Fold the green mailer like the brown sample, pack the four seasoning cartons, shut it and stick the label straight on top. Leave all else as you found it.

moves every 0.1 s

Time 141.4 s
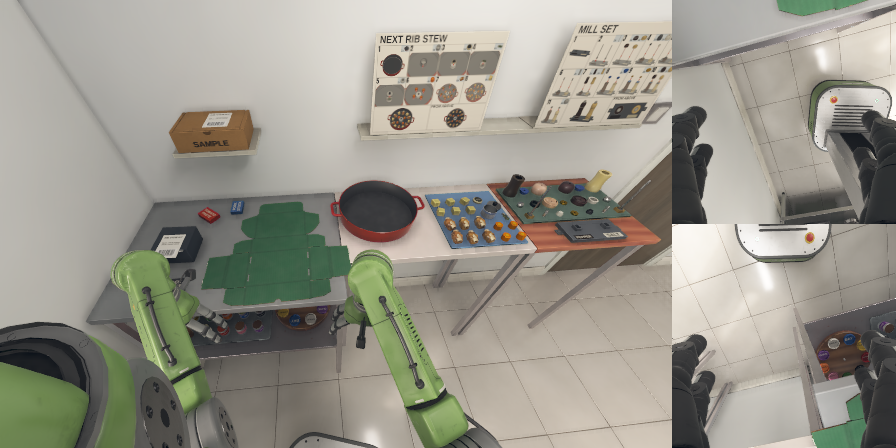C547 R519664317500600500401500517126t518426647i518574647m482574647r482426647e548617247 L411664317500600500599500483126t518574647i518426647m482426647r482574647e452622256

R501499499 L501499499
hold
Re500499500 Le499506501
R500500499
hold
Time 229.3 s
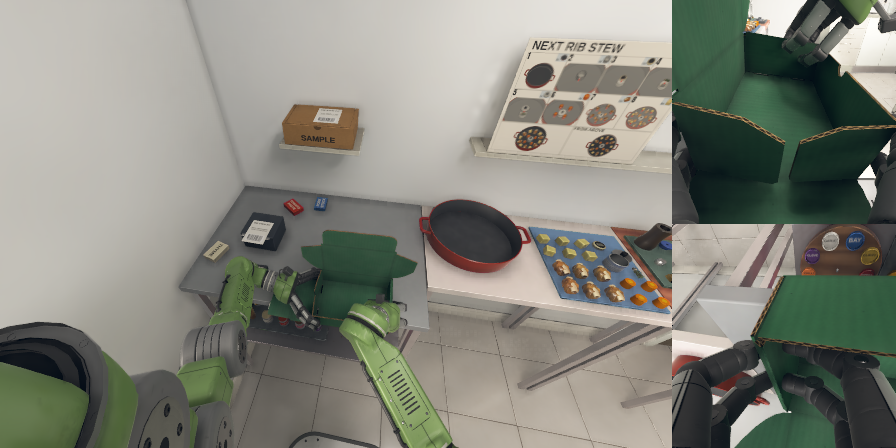C547 R538670333536578552407525527004t519486643i518506641m482504640r482485645e553629233 L493676346595526482482500402126t518586640i518414640m482415640r482585639e448624290

R501505500491500502500t500510497i500490496m500492497r500519491 Lt500498501
R501505501488500502500t500509497i500491496m500493498r500517492
R500506502485500503500i500492496m500494498 Lm500499500
R501508501483500503500t500508496r500516492 Lm500499499
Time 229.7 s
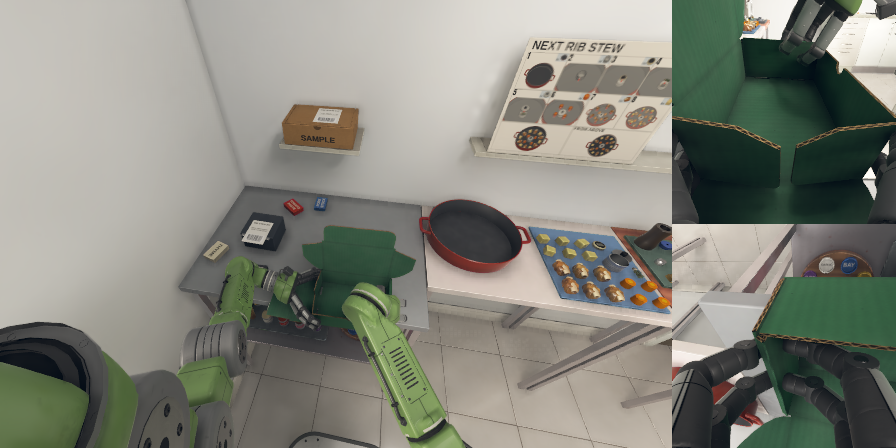C547 R538670334533586538406526523004t519486644i518506641m482505640r482485645e550627240 L493676346595526482482500402126t519585640i518414640m482415640r482585639e447624290

R501510501482500504500r500515493 Lm500499499
R501513500481500504500t500508497i500493497m500495499 Li500501500
R502515501481500504500m500496500r500515494
R502518501481500504500i500494497 Lt499500500
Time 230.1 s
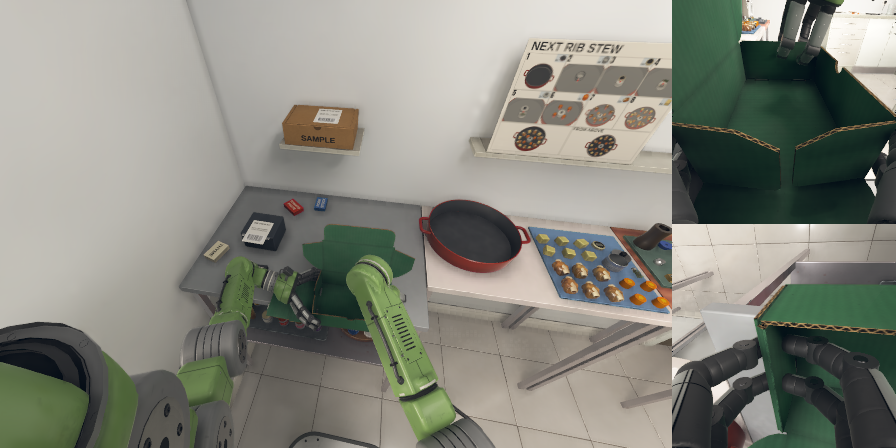C546 R538671335530594517405527517004t519485644i518506641m482504639r482484642e547623252 L493676346595526482482500402126t519584640i518414639m482415639r482585639e448625291

R502519501484500503500 Lt500501499
R502521500488500503500
R502522499492500502500 Li500502501
R502522498494500502500
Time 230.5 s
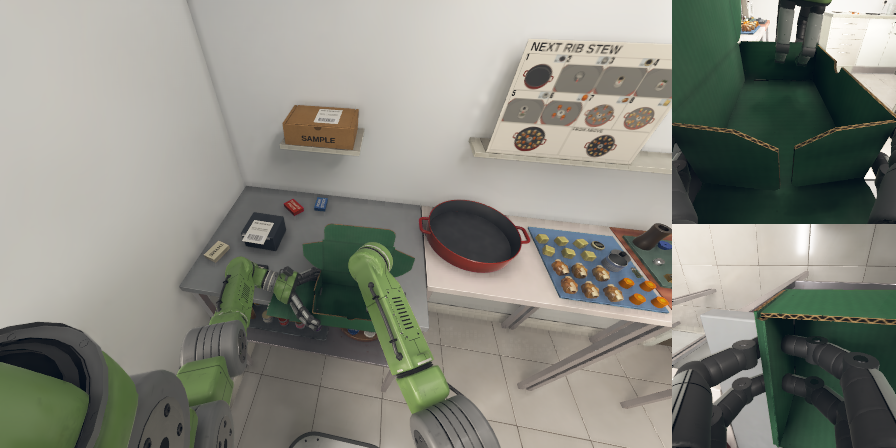C546 R538672336529596507405527514004t519485644i518505640m482504639r482484642e545620259 L493676346595526483482500402126t518585639i518413639m482415639r482585639e448625291

R502523498
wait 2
Li500503502
hold
R502520498
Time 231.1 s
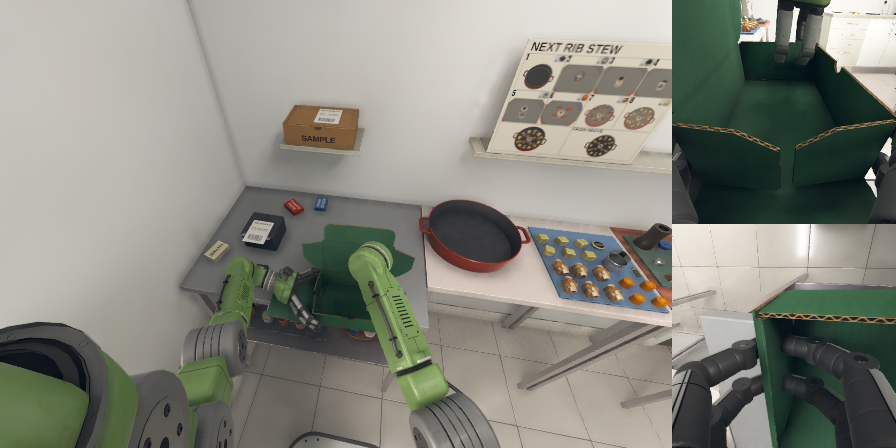C546 R538673336528596506405527514004t519484644i518504640m482504639r482484642e545620260 L493676346595525483482500402126t518585639i518414639m482415639r482585639e448625291

R502518498 L501501500
R501515498 L501501498500498500500
R501511498 L500500497501497500500
R501508498 L500500496
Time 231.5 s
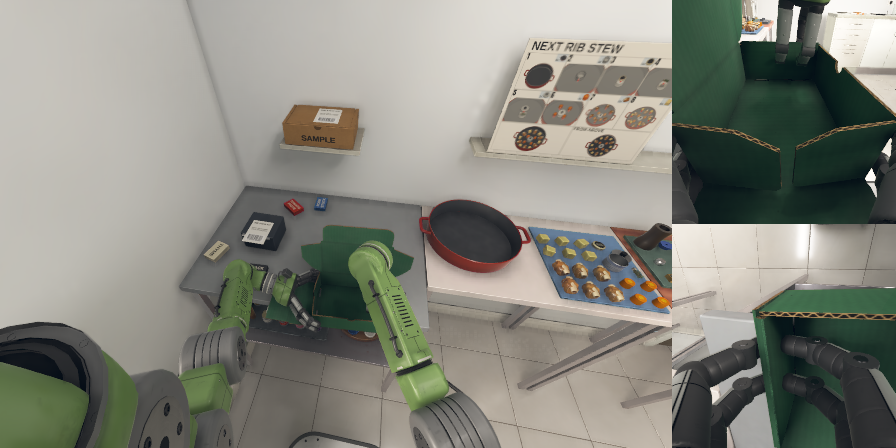C546 R538672335528596505405527513004t519484644i518505640m482505640r482485642e545620259 L492676345596525485485500401126t518585639i518414639m482415639r482585639e448625288

R501506499 L501500496500498500500
R500506499
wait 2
Rt500506497i500496498m500496498r500510497
Rt500502499i500499499m500498499r500504499 Li500504502
Rt500499500i500501500m500501500r500499500
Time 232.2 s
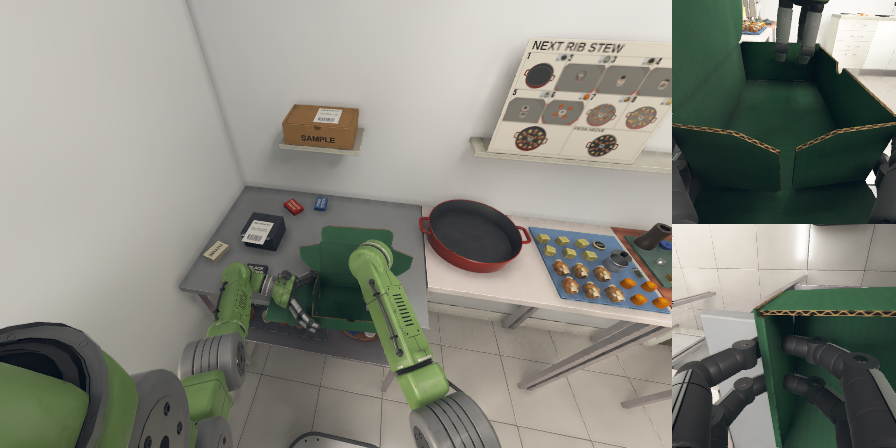C547 R538672335528596505405527513005t519484644i518505641m482505640r482485642e545619259 L492676344596525487487499401126t518585639i518414639m482415639r482585639e448626285

Rt500499500
Rt500499500i500502500m500502501r500499500
Lt500497502i500506503m500506503r500494503
Rm500502502r500501500 Lt500495503i500508504m500508504r500492504
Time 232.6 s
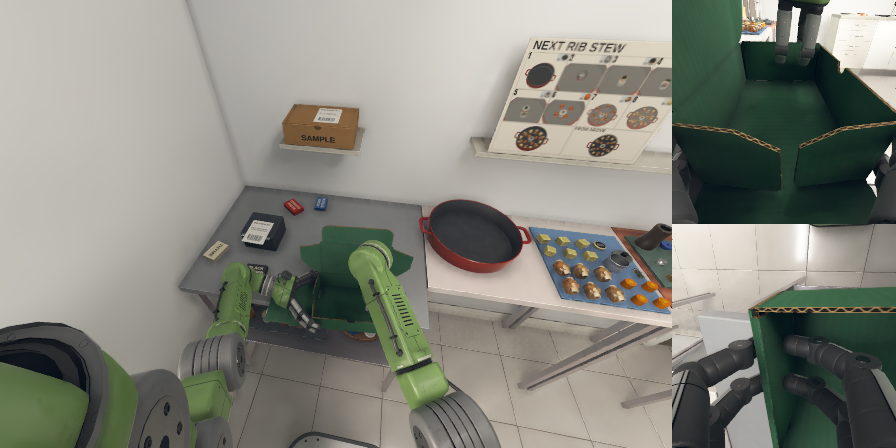C547 R538673335528596504405527513009t519481645i518507640m482506639r482482643e545619259 L492676343596525487487500401126t519586639i518415640m482415640r482585640e448626284

Rm500503502
Rr500502500 Li500506503r500497502
Rt500502500r500503500 Lt500499500i500502501m500499500r500499500
L501500499t500501499i500499500m500498499r500501499
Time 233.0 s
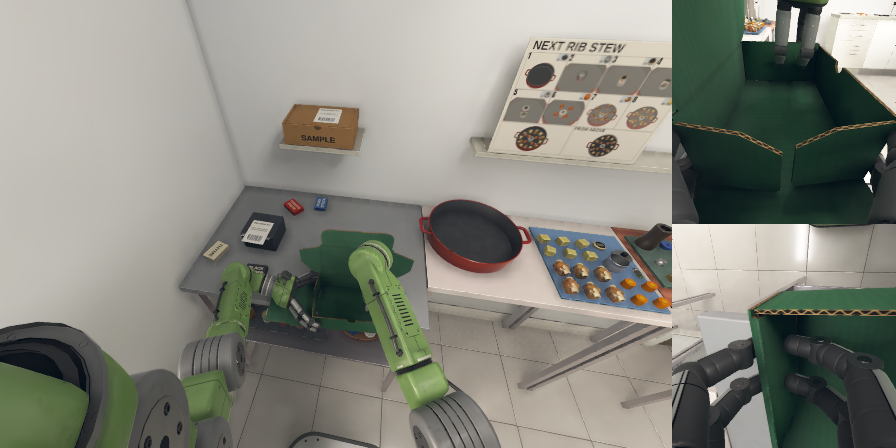C547 R538673335527596504405527513010t519481645i518507641m482507640r482482643e545619259 L492676343596525486486500401126t518583641i518418641m482421643r482582642e448626284

Rt500499500i500503501m500505502r500501500 Lt500499500i500502501m500501500r500499500
Rt500490501i500519504m500521505r500489502 Lt500498501i500505502m500504501r500496502
R501502498t500486501i500526505m500528506r500484503 L501499500t500496502i500508504m500505502r500494503
Ri500528505m500526505r500483503 L501499501
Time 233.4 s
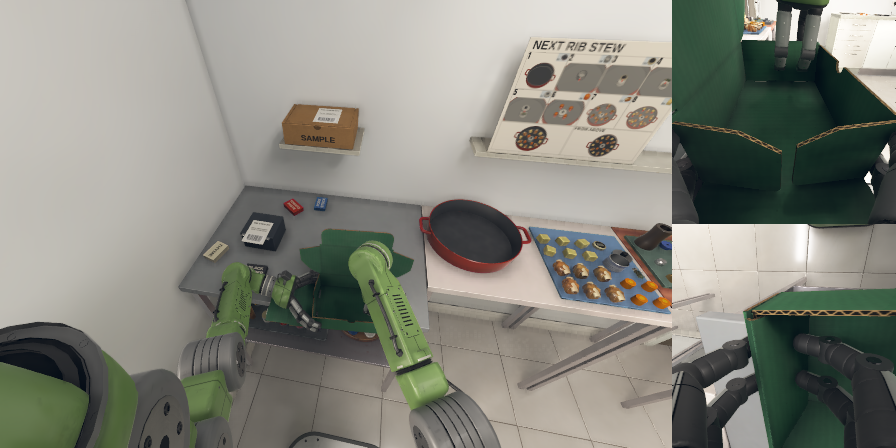C547 R538673334527596504404527513031t519473646i518521644m482523645r482474645e545619259 L492676343596525487486500401126t518582641i518418641m482422643r482581641e448626284

R500499499t500496501i500522503m500509502r500493502 L501499502t500496502i500507503m500504502r500494503
R500499498i500515502m500500501r500500501 L501500502t500496502i500507503m500505502r500492503
R499499498i500504501m500496500r500503500 L501500502t500496502i500508503m500506502r500490504
Ri500493500m500496500 L501499501t500495503i500508504m500507503r500488505
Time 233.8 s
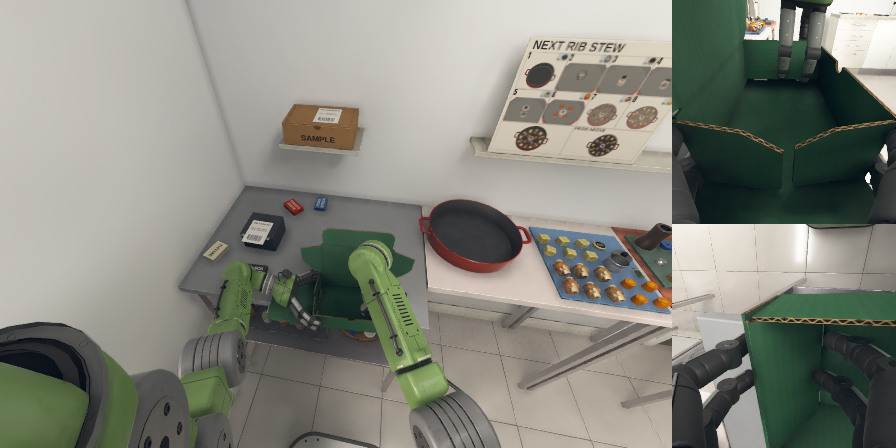C547 R537673334527596504404526513057t519469647i518542647m482533647r482468647e545619259 L493676344596525486486500401126t518581642i518421642m482424644r482581642e448626286

R499499499i500489499 L501499501t500494503i500509504m500508503r500487505
Rm500497499 Lt500493503i500510504m500509503r500486505
Lt500492503i500512505m500511504r500485506
R500500499i500498500 Lt500492503i500513505m500512504r500483506
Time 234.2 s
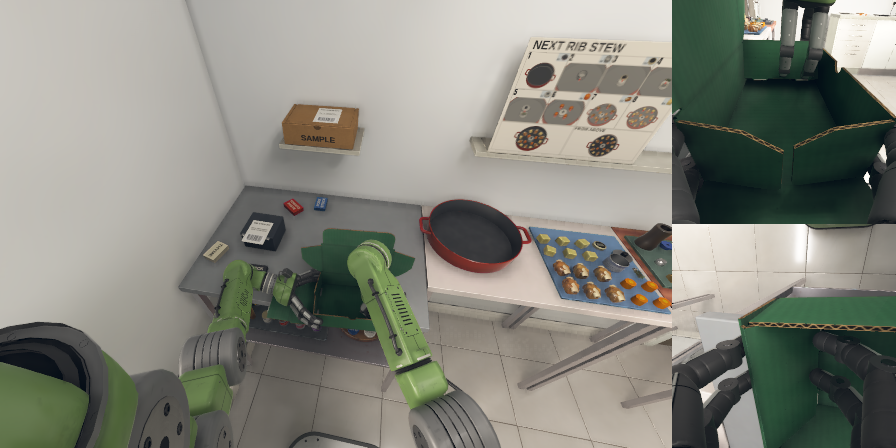C547 R537673334527596503404526513047t519469647i518532646m482531647r482468647e545619259 L493676345596525486486499401126t518579642i518422643m482425644r482579642e448625286

R499499499502499500500 Lt500492503i500514505m500514504r500482506
R500498500507498499500 Lt500491503i500516505m500516505r500480506
R501497501512497498500m500501500 Lt500490504i500517506m500518506r500478507
R501495502516496497500 Lt500489504i500517506m500520506r500477507
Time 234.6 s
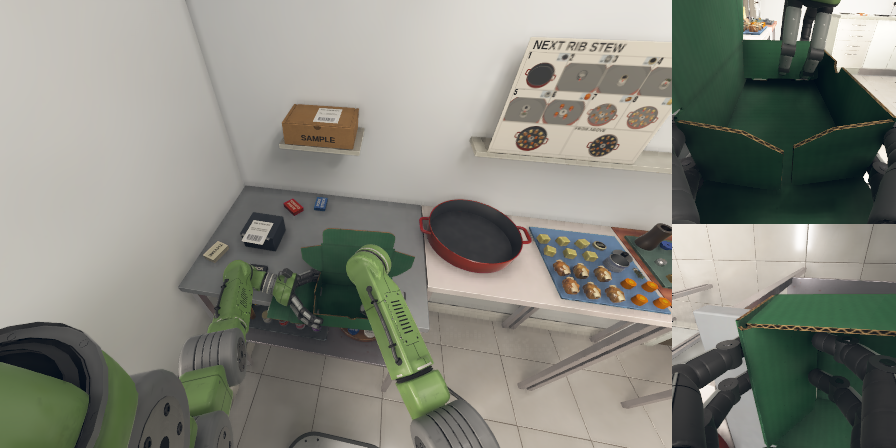C547 R537672335528595512404526513046t519469647i518532646m482530646r482469647e545621255 L493676345596525486486499401126t518578643i518424643m482425644r482579642e448625286

R502494502519495497500 Li500518506m500522506r500475507
R502494503521494497500i500499500 Lt500488504i500520506m500523506r500474507
R502495503521494497500 Lt500487505i500522507m500525507r500472508
R501495503521494497500 Lt500486505i500523507m500527507r500471508
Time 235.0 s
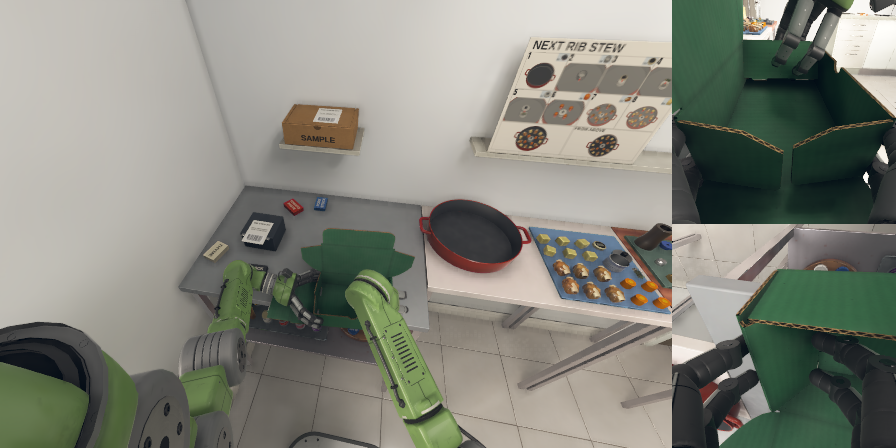C547 R537670338530587540404527513046t519469647i518531646m482531646r482469647e549627242 L493676345596525487486500401126t518578643i518424643m482425644r482578643e448625286

R502496503521495496500 Lt500485505i500524507m500529506r500469508
R502496503521495496500 Lt500484505i500525507m500531506r500468508
R502495503520494497500 Lt500483506i500527507m500532507r500466508
R502496502516495498500 Lt500482506i500528507m500534506r500464508
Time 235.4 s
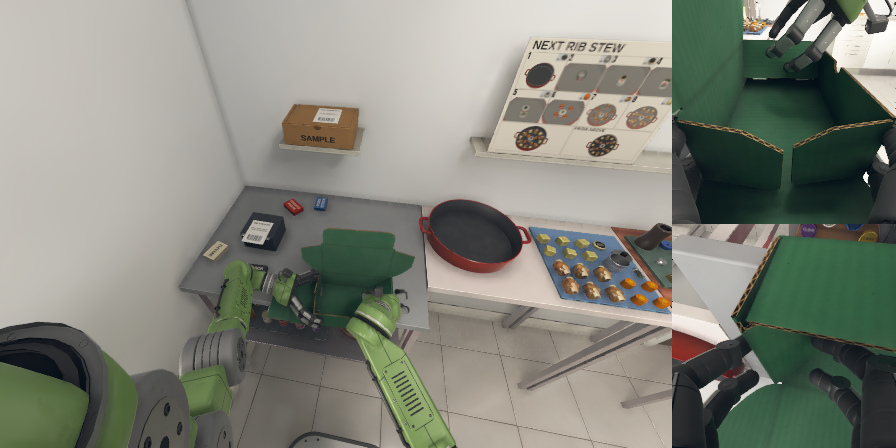C547 R538667340529570565405527513046t519469647i518531646m482531646r482469647e554631231 L493676345596525487486500401126t518578643i518425643m482426644r482578643e448625286

R501498501512497498500
R501499500507498499500
Lt500484505i500522506m500529506r500469507
R501500499 Lt500483506i500524507m500531507r500467508
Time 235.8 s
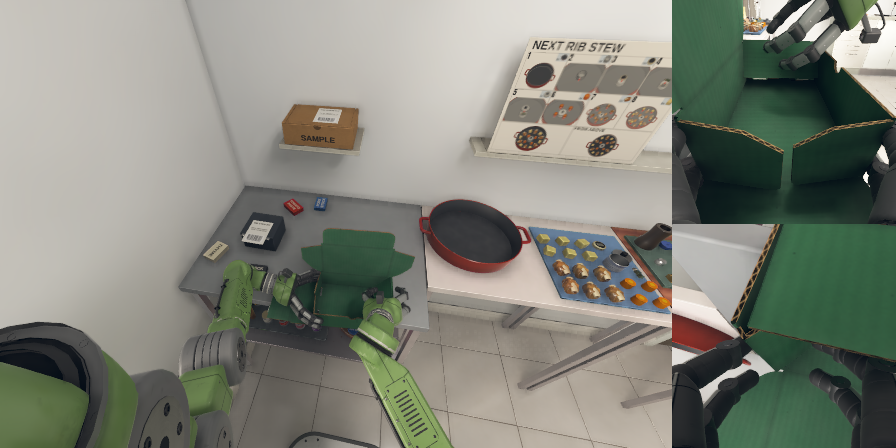C547 R538666341528562574405527513046t519469647i518531646m482531646r482469647e557632227 L493676345596525486486500401126t518578643i518425643m482426644r482578643e448625286

L500500499t500482506i500526507m500533507r500464508
Lt500489504i500515505m500522506r500477507
Lt500495502i500507503m500514504r500485505
Lt500498501i500503502m500508503r500491504
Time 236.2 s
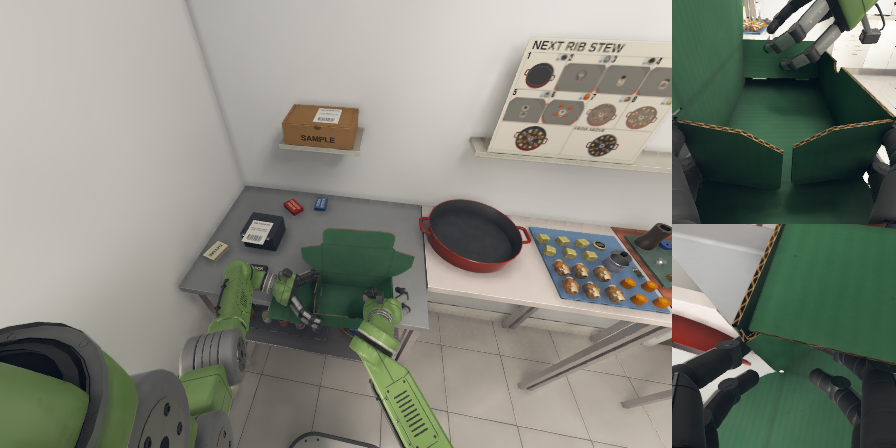C547 R538667341528562574405527513046t519469647i518531646m482531646r482469647e557632227 L493676345596525486486499401126t518578642i518424643m482425644r482579643e448625286

R501500500500499500500 Lt500499500i500502501m500503501r500497501
R501500501500498500500 Lt500500501i500502501m500501501r500500501
R502500502500498500500 Lt500500501i500501501m500500501r500500501
R502500502500498500500 Lt500501501i500501501m500499501r500500501
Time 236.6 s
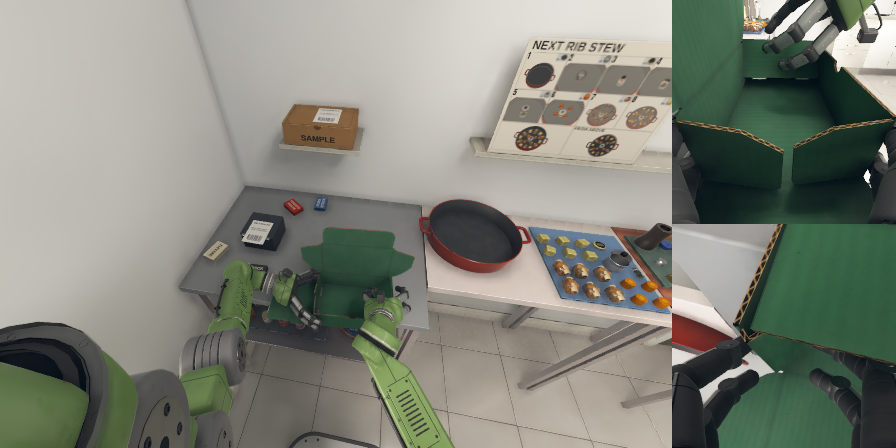C547 R538667342526562574404527511046t519469647i518531646m482531646r482469647e557632226 L493676345596525486486500401126t519581642i518421642m482422644r482582642e448625286

Lt500501500i500500501m500499501r500500501
Lt500502498i500497500m500496499r500503499
Lt500506495i500493497m500493495r500505496
Lt500508494i500492495m500491493r500506495
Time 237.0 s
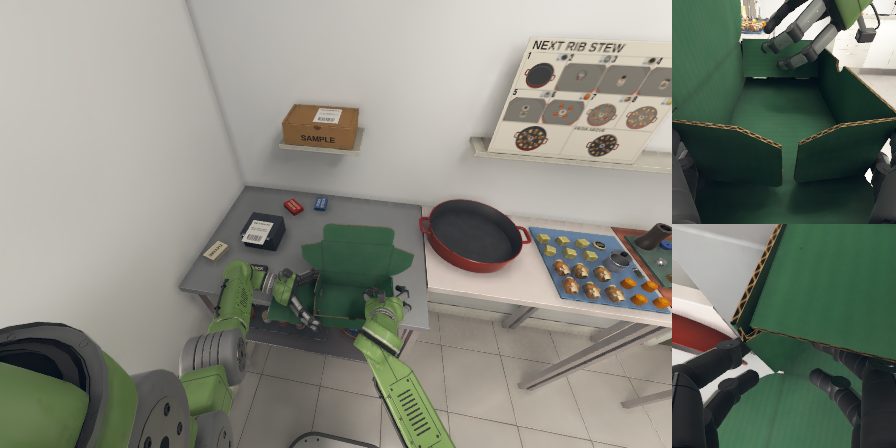C547 R538667342525562574404527510046t519469647i518531646m482531646r482469647e557632226 L493676345596525487486499401126t519586639i518414640m482417642r482585640e448625286

Lm500494495
Rt500505500m500496500r500505500 Lm500498499r500501500
Lt500498502i500504503m500503502r500496502
Rt500505500m500496500r500505500 Lt500492505i500512507m500510506r500489506
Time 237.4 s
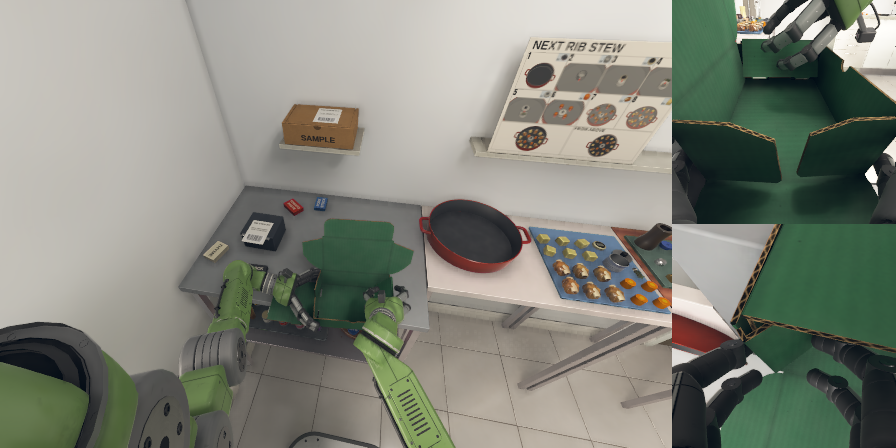C547 R538667342525562574404527510042t519473647i518531647m482528646r482472647e557632226 L493676345596525487486500401126t519590636i518412638m482414639r482586639e448626286

Rt500505500m500496500r500505500 Lt500487507i500521509m500518507r500481507
Rt500505500m500496500r500505500 Lt500486506i500521508m500519507r500481507
Rt500502500m500496500r500505500 Lt500494503i500512505m500510503r500488505
Rt500499500m500496501r500505500 Lt500500501i500501501m500503501r500493503
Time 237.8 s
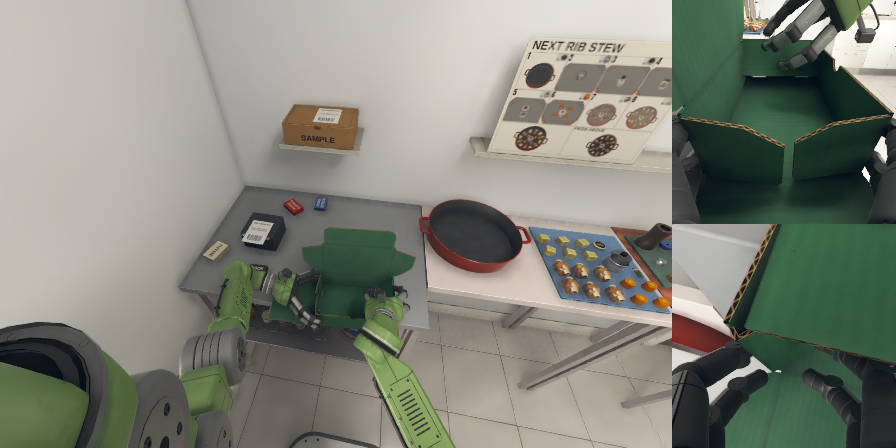C547 R539667342525562574404527510039t519476647i518531647m482523646r482478647e557632226 L492676345596525486486500401126t519580642i518424643m482426644r482580642e448625287

Rm500496500r500505500 Lt500504499i500497499m500499500r500496502
Rm500496500r500505500 Lt500504498i500495498m500498499r500498501
Rm500495500r500505500 Li500498499m500495498r500501500
Rm500495500r500505500 Lt500502499i500499500m500494498r500501500
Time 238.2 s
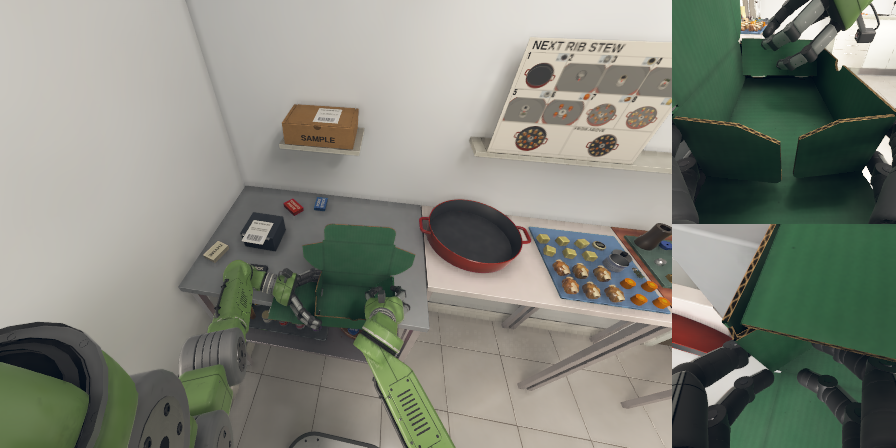C547 R538667342525562574404527510041t519475647i518531647m482519647r482483647e557632226 L493676345596525486486500401126t519584640i518418641m482422643r482582641e448625286

Rm500495500r500505500 Li500500501r500501500
Rt500501500m500495500r500501500 Lt500501500i500499500m500496498r500501500
Rm500495500r500499500
Rm500495500 Lm500498499r500501500
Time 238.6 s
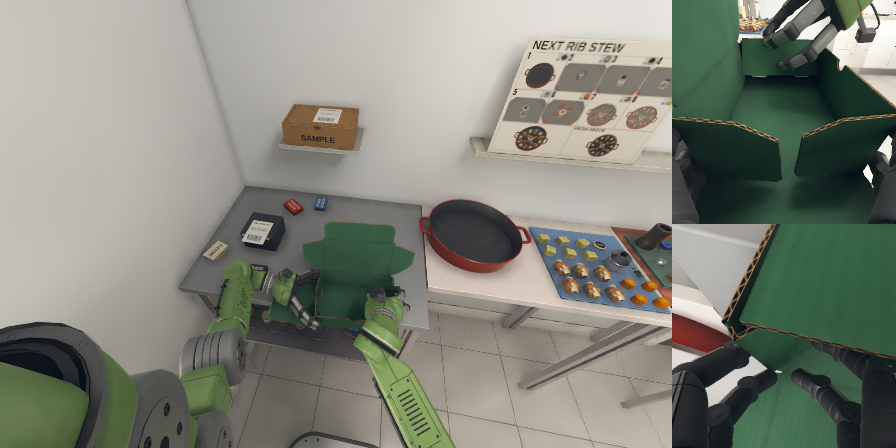C547 R538667342525562574404527510040t519475647i518531647m482513647r482485647e557632226 L493676345596525487486500401126t519587639i518415640m482418641r482584641e448625286

Rm500495500 Lm500498499r500501499
Rm500495500
Rm500495500
Rm500495500
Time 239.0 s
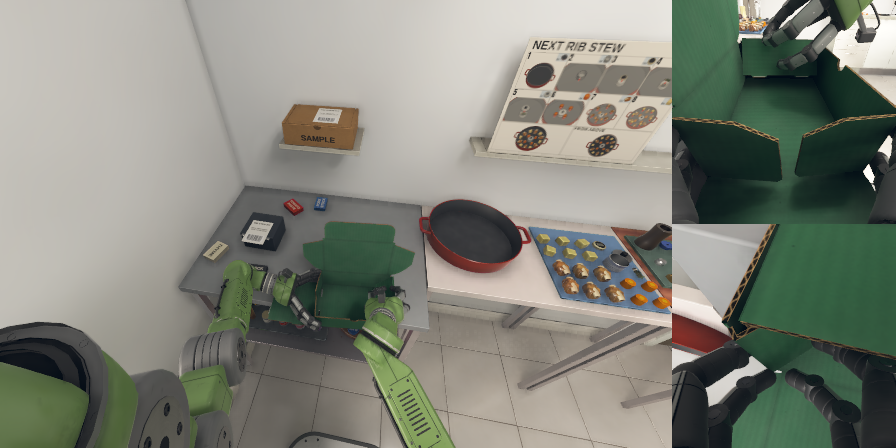C547 R538667342525562574404527510040t519475647i518531647m482508647r482485647e557632226 L493676345596525487486500401126t519587639i518415640m482416640r482585640e448625286

Rt500505498i500494499m500496498r500506498 Lt500500499
Rt500511497i500485497m500489494r500514495 Li500501501
Rt500512496i500484496m500488493r500515494
Rt500510497i500487497m500489495r500512495 Lt500498501i500503501m500501500r500498501
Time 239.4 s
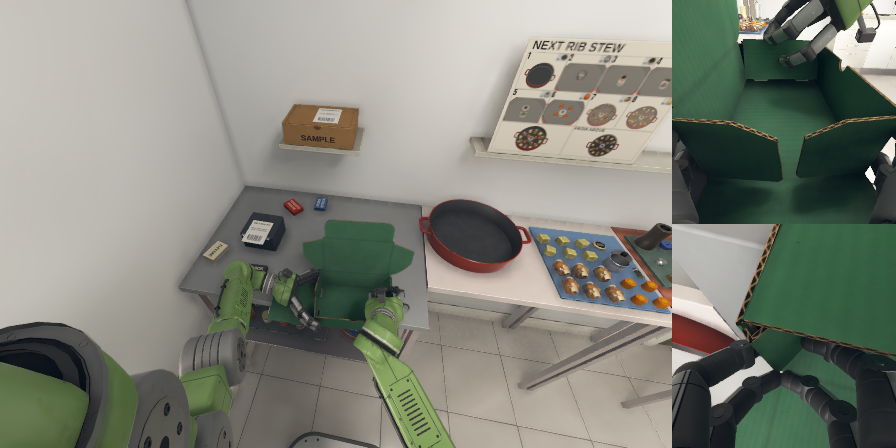C547 R539667342525562574404527510022t519482645i518520644m482503644r482491645e557632226 L492676345596525487486500401126t519587638i518413639m482416640r482585640e448626286

Rt500509497i500491498m500488495r500512495 Lt500495503i500509504m500505502r500494503
R500500499t500510497m500487494r500514494 Lt500494504i500511505m500507503r500492504
Rt500512496i500491497m500484491r500517492 Lt500493504i500511505m500507504r500491504
R500500499t500513495i500489496m500481489r500520490 Lt500495503i500508504r500493503
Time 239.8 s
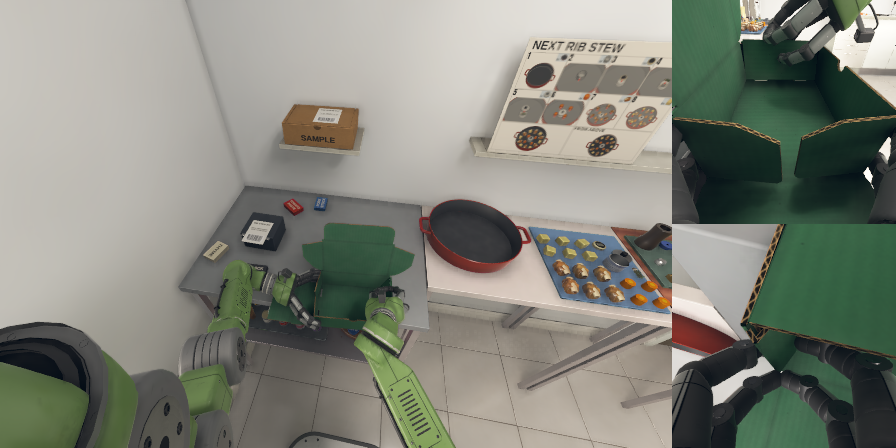C547 R539667342526562574404528510015t519485645i518516644m482502645r482492645e557632226 L492676345596525486486500401126t519584640i518419642m482423643r482582641e448625287

Rt500515494i500487495m500478487r500522489 Lt500497501i500504502m500500501r500497501
Rt500517492i500486494m500476484r500525486 Lt500499501i500501501m500497499r500500501
Rt500518491i500487494m500473483r500527485 Lt500500501i500500501m500496498r500501500
R499501499t500520491i500486494m500471482r500529484 Lt500500501i500499500m500496498r500501500
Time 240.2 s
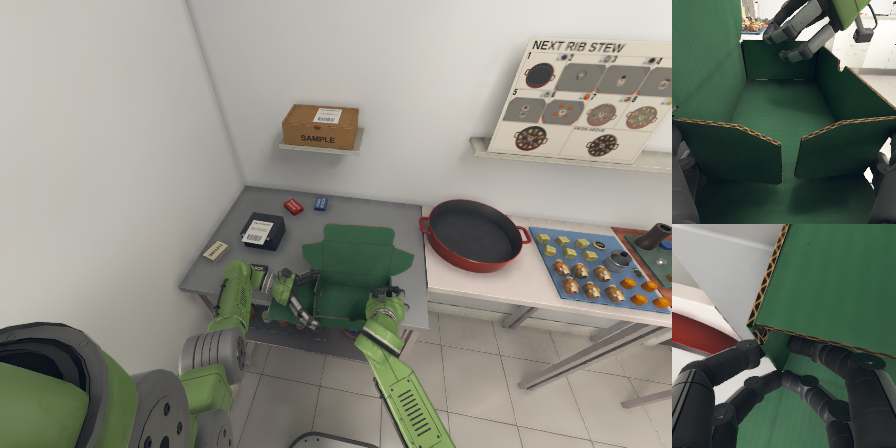C547 R539667342526562574404528510007t519487644i518510642m482502645r482493644e557632226 L492676345596525486486500401126t518586639i518417641m482420643r482584641e447625287

Ri500488495 Lt500499500m500496498
Lt500499500m500497498r500501499
Ri500488495m500469481
Lt500501500i500502501m500498499
Ri500487494 Li500502501
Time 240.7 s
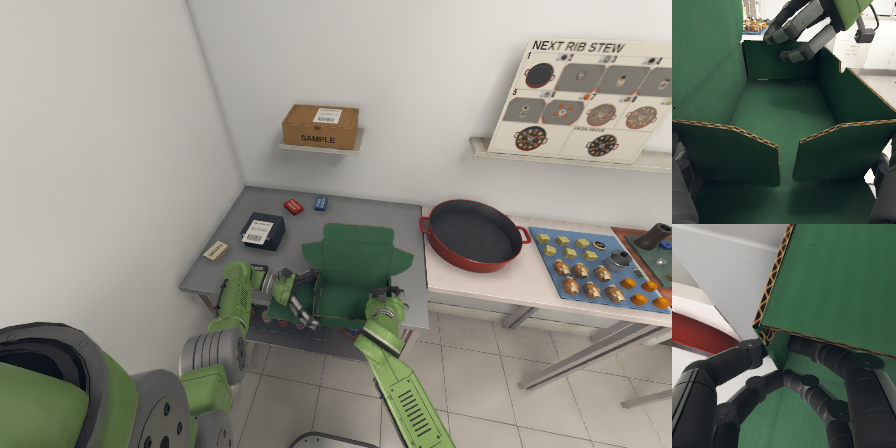C547 R539667342526562574404528510006t519488644i518510642m482503646r482494645e557632226 L492676345596525487487500401126t518587639i518414640m482416640r482585640e448625287

Rm500469480
hold
R500503499t500518490 Li500502501
R500506499
R500509499
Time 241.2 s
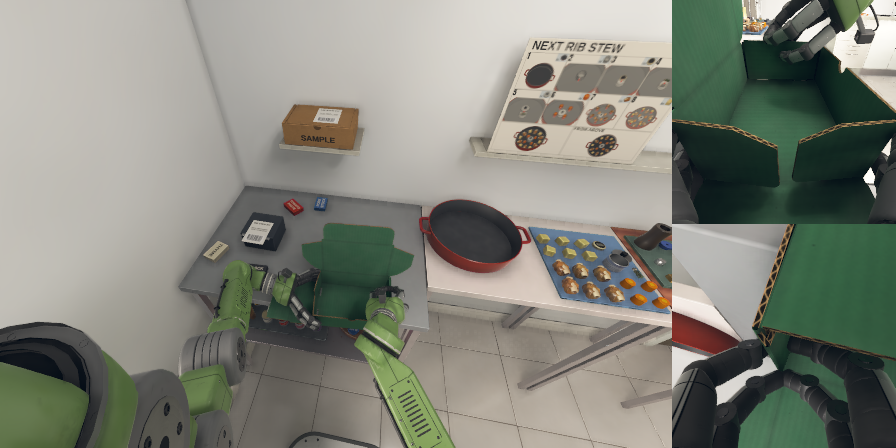C547 R539667342526561575404528510005t519488644i518510642m482503646r482494645e557632226 L492676345596525487487500401126t518587639i518414639m482415640r482585640e448626287

R500511499i500488495 Lt500500499
R500512499499500501500 Li500502501
R500513499t500516492i500484492 Lt500499500i500501500m500499499r500501500
hold
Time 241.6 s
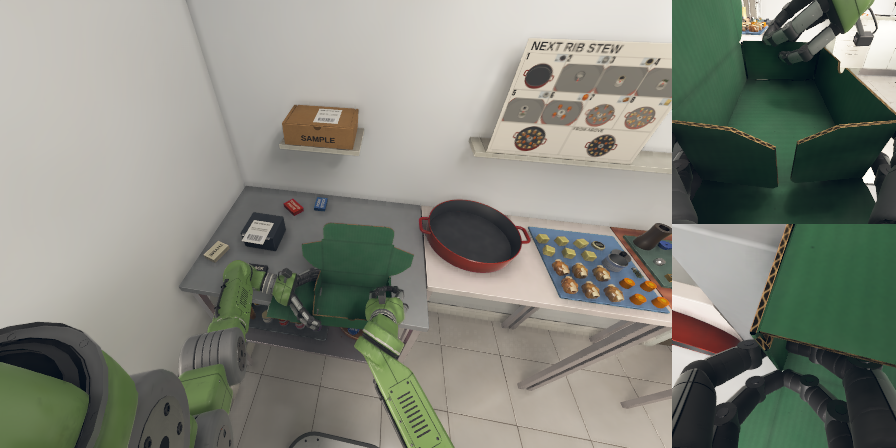C546 R539667343525560576404528510004t519488644i518508642m482503646r482494644e557633227 L492676346596525487487500401126t518586639i518413638m482415640r482585640e448626288

hold
Rt500517492i500486492
Rt500516493i500488493m500471482r500526485 Lt500503499i500499500m500497498r500503498
R501514499t500512495i500493496m500475486r500522489 Lt500505497i500497498m500495496r500504496
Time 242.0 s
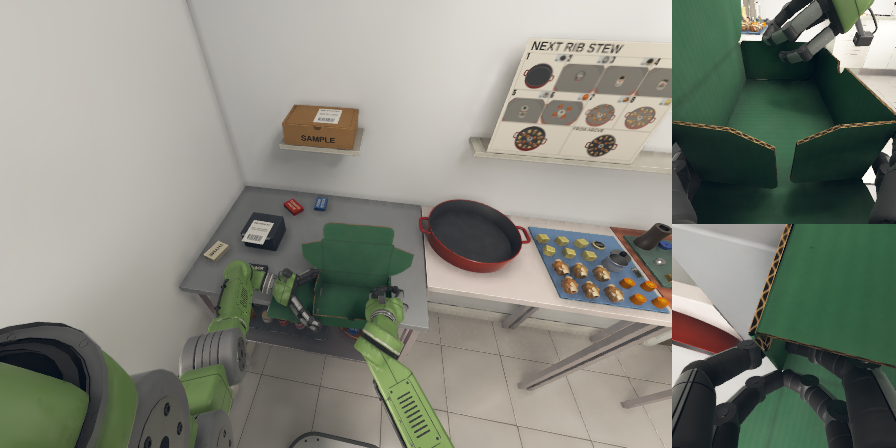C546 R539667343525560576404528510004t519488644i518508642m482503646r482494645e557633227 L493676346596525487486500401126t518587638i518412638m482413639r482587639e448626287

R501515499t500510496i500496498m500478488r500518491 Li500497498
R501517499t500509497i500498499m500480490r500516493 Li500497498m500497498r500503498
R501520499t500508497i500500499m500481490r500515493
R501522499t500507498i500501500m500482492r500513495
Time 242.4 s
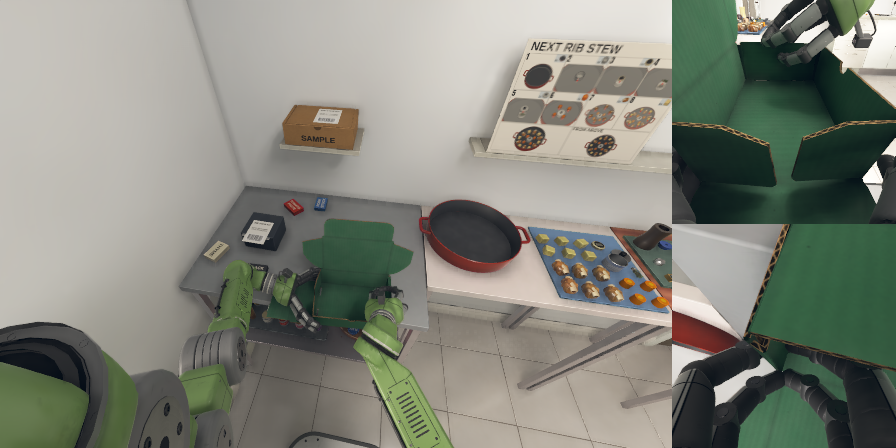C546 R539668343525559576404528510007t518486645i518509642m482504647r482495644e557633227 L493676346596525487486500401126t518590636i518407635m482410636r482591636e448626288

R502524499i500501500m500483492r500512495 Li500501500
R503524499t501507498i500501501
R503524498i500502501m500482491r500508498 Li500502501
Li500502501
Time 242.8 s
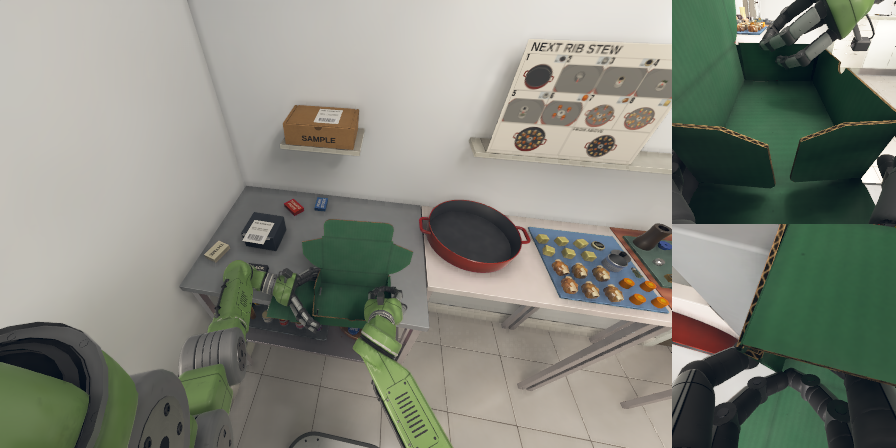C546 R538668344525559577404528511009t518485645i518510643m482506648r482496642e557633228 L493676346596525487486500401126t518591636i518408634m482410636r482591636e448626288

Rm500483491 Li500503502
Rt500507497
Ri500501500 Li500503502
hold
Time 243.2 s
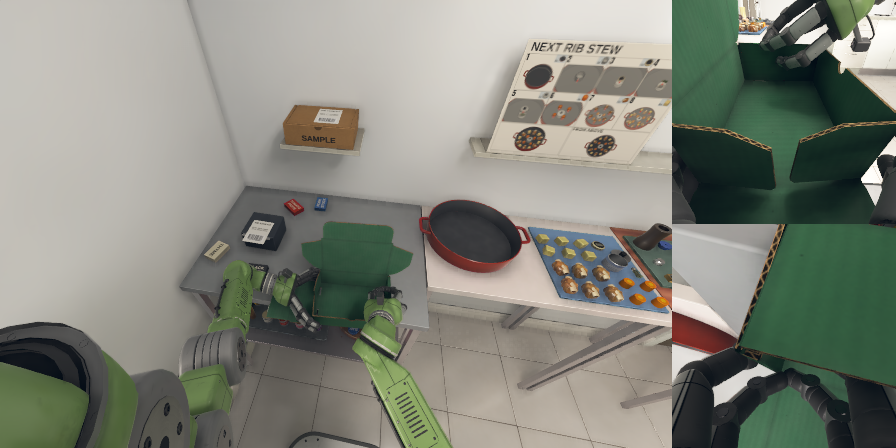C546 R538669344525558577404528511011t518485645i518511643m482506648r482496642e557633228 L493676346596525487486500401126t518591636i518410636m482410636r482591636e448626288

Rt501507498
L502501503
L502501504
L503501505
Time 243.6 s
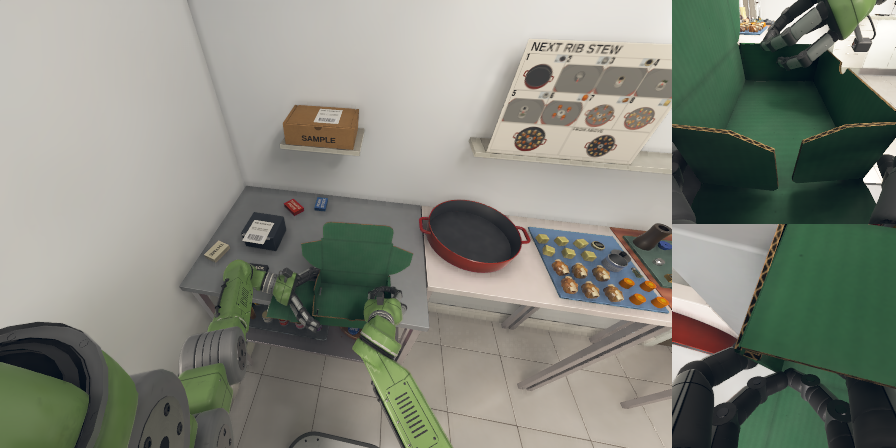C546 R538669344525558577404528511011t518484645i518512643m482506648r482496642e557633228 L493676346596525487486500401126t518591636i518411636m482410636r482591636e448626289

Li500500501
Li500499500
L501501502
hold
R505522498
R504519498
R504514498
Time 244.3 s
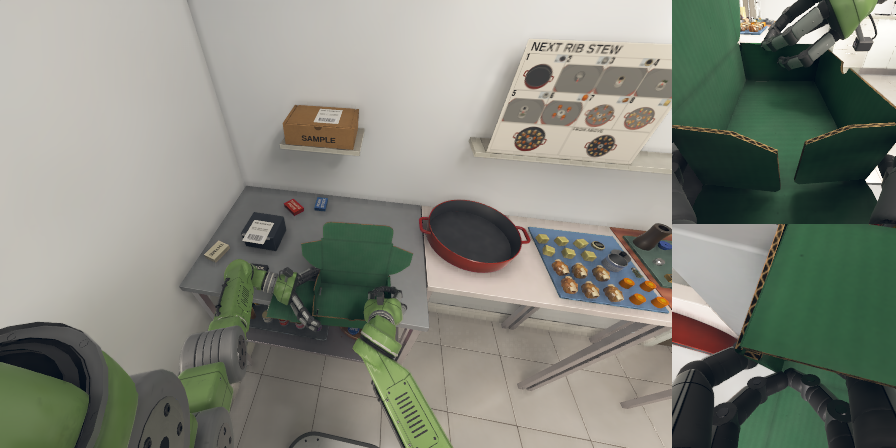C546 R538669344525559577404528510011t518484645i518512643m482506648r482496642e557633228 L493676347596525487486500401126t518591636i518410637m482410636r482591636e448626289

R503508498
R503503498
R502500498
R501498498t500508498
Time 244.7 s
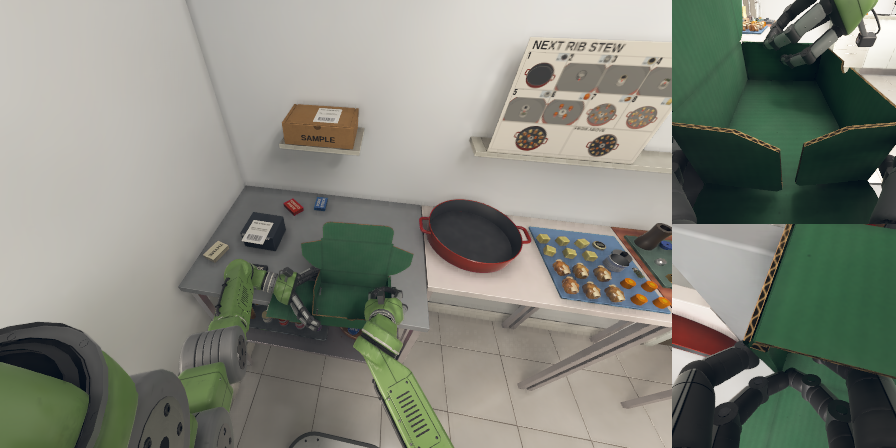C547 R538668342525561575404528510009t518486645i518512643m482506648r482497643e557633226 L493676346596525487486500401126t518591636i518410637m482410636r482591636e448625287

Ri500499500m500481491r500508498
hold
Rt500506498i500497500r500509497
Rm500480491r500509497
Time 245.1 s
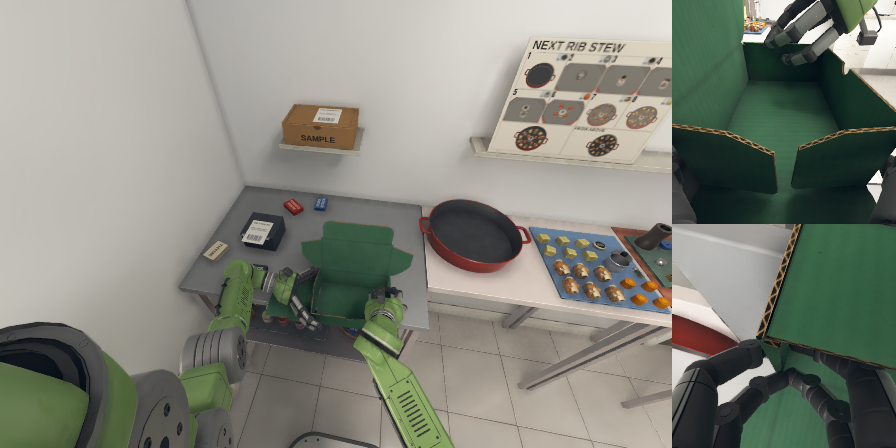C547 R538668342525562575404527510007t519489645i518512644m482507649r482497644e557633226 L493676346596525487486500401126t518591636i518409636m482410636r482591636e448625287

Ri500496499r500510497
Rt500505498i500497499m500483493r500508497
Rt500502499i500499499m500493497r500503499 Li500500499
R501500500t500499500i500501500m500500499r500499500
R501498500i500502500m500501499r500498500
R501496500t500498500i500502500m500501499r500497500
R501493500497501502500t500498500i500503500m500501499r500497500 Li500500501
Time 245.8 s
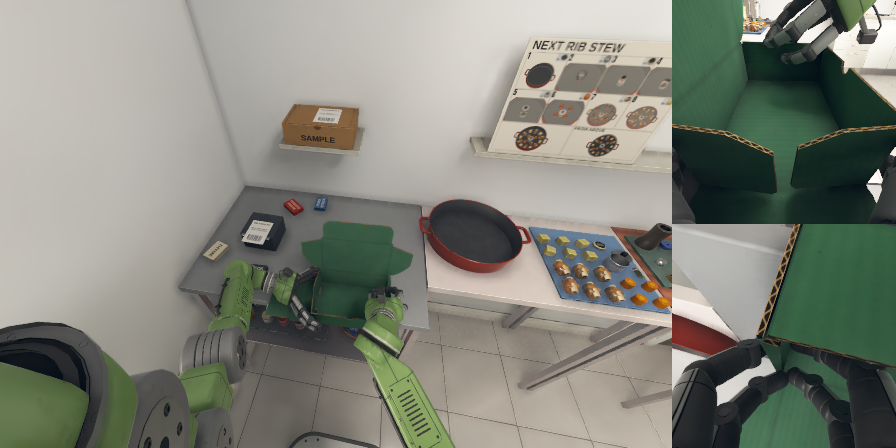C547 R538667342525562574404527510010t519487646i518513644m482509649r482496644e557632226 L493676346596525487486500401126t518591636i518410635m482410636r482591636e448625287

R501490500495501504500t500495500i500506501m500505499r500493501
R501488500491502507500t500489501i500513502m500514499r500484502
R501487500487503508500t500489501i500514503m500517499r500482502 L500500499
R500489501485503508500t500493501i500510502m500513499
